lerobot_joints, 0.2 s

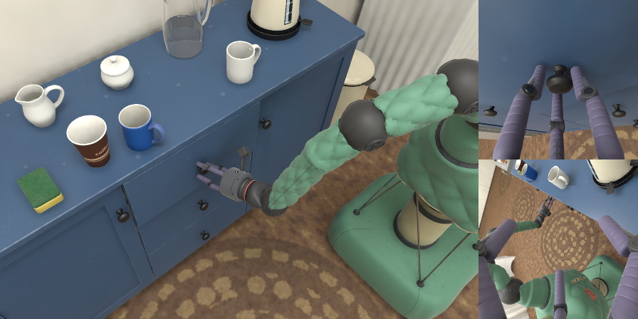R joints -7 -9 16 102 41 56 111, 463 -40 577, 25 81 -53, 85 -45 -28, 102. L joints 65 34 48 62 123 60 -7, 486 651 85, 94 24 -24, 17 -94 -28, 36. Torso joints 87. Camera -71 1036 1075, 43 -40 -81, -65 -76 4
{"right_j1.pos": -6.8, "right_j2.pos": -9.0, "right_j3.pos": 15.5, "right_j4.pos": 102.5, "right_j5.pos": 40.9, "right_j6.pos": 56.4, "right_j7.pos": 111.4, "right_grip.pos": 100, "left_j1.pos": 65.0, "left_j2.pos": 34.3, "left_j3.pos": 48.2, "left_j4.pos": 61.7, "left_j5.pos": 122.7, "left_j6.pos": 59.5, "left_j7.pos": -6.7, "left_grip.pos": 36, "t1.pos": 86.9}

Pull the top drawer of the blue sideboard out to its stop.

{"right_j1.pos": -6.7, "right_j2.pos": -9.2, "right_j3.pos": 15.5, "right_j4.pos": 102.6, "right_j5.pos": 41.0, "right_j6.pos": 56.4, "right_j7.pos": 111.3, "right_grip.pos": 100, "left_j1.pos": 72.0, "left_j2.pos": 29.8, "left_j3.pos": 50.9, "left_j4.pos": 66.9, "left_j5.pos": 117.6, "left_j6.pos": 64.4, "left_j7.pos": -7.7, "left_grip.pos": 0, "t1.pos": 87.1}
